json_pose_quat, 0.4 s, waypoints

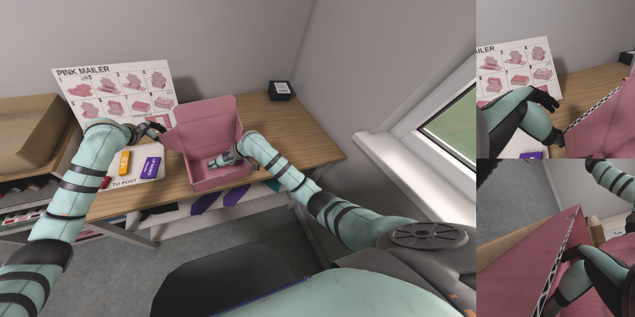R 500 -81 809, 37 2 -93, -2 100 2, 81, tips 10 -16 100, 15 94 101, 3 94 103. L 594 109 937, 7 -58 -81, -99 -11 -1, 47, tips 13 -10 105, 18 -69 105, 4 -69 105. Base. Camera 125 -22 1369, 56 -19 -80, -28 -96 3
{"right": {"position": [0.500, -0.081, 0.809], "rotation": [0.186, -0.007, 0.982, 0.011], "gripper": 0.081, "thumb": [0.010, -0.016, 0.100], "index": [0.015, 0.094, 0.101], "middle": [0.003, 0.094, 0.103]}, "left": {"position": [0.594, 0.109, 0.937], "rotation": [0.201, 0.708, -0.637, 0.228], "gripper": 0.047, "thumb": [0.013, -0.010, 0.105], "index": [0.018, -0.069, 0.105], "middle": [0.004, -0.069, 0.105]}, "base": [0.000, 0.000, 0.000]}

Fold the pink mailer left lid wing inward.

{"right": {"position": [0.502, -0.082, 0.798], "rotation": [0.182, -0.007, 0.983, 0.009], "thumb": [0.014, -0.014, 0.102], "index": [0.017, 0.094, 0.101]}, "left": {"position": [0.569, 0.107, 0.939], "rotation": [0.205, 0.705, -0.640, 0.226], "thumb": [0.013, -0.009, 0.105], "middle": [0.004, -0.070, 0.105]}}
